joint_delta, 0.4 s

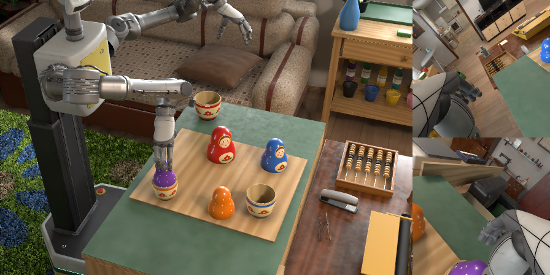R joints 114 68 -112 111 -94 94 -42, 533 -313 182, 2 -1 -100, 18 -98 1, 69, tips 12 8 134, 25 94 135, 7 94 135, -11 95 131. L joints 53 72 -16 126 73 -101 54, 581 342 315, 0 0 -100, -100 0 0, 104, tips 9 10 133, 25 -112 135, 6 -113 135, -11 -113 131. Torso joints 691. Base. Camera 1040 -1551 1297, -23 76 -61, 96 29 -1

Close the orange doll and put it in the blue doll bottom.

R455427499304491460384507t500496501i499505500m499505500r500503501 L499500501501500500500500 B500500500
